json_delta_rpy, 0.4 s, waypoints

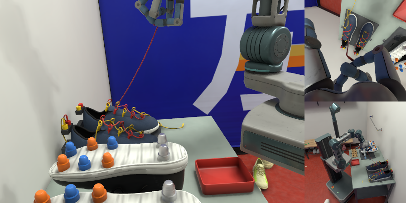R 412 240 397, 35 24 -91, -46 89 6, 83, tips 0 -126 136, 7 0 130, 0 -24 98, -8 0 130. Base. Camera -122 708 433, 72 -60 -34, -66 -75 -7

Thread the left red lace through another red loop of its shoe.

{"arm": {"position": {"x": -27.7, "y": -8.8, "z": -8.9}, "rotation": {"roll": 0.1, "pitch": -0.3, "yaw": -0.3}, "thumb": {"thumb_x": 0.0, "thumb_y": 0.1, "thumb_z": 0.2}, "index": {"index_x": -5.7, "index_y": 0.0, "index_z": -5.3}, "middle": {"middle_x": 0.0, "middle_y": -0.1, "middle_z": 0.0}, "ring": {"ring_x": 7.0, "ring_y": 0.0, "ring_z": -6.3}}, "base": {"forward": 0.0, "left": 0.0, "turn_left": 0.1}}
